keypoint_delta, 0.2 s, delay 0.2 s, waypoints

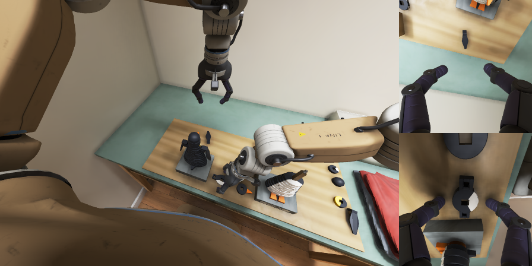R 95 552 184, -22 97 11, -45 0 -89, 64, tips 0 -40 146, 0 40 147. L 42 298 376, 0 99 12, -100 0 4, 57, tips 0 37 146, 0 -36 146. Base. Head 20 52. Camera 1358, 0 79 61, 100 0 0

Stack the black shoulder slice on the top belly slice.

R500503501495501486506500511t500512500i500488499 L500500500495500501504500499t500500500i500500500 B500500500 E499500
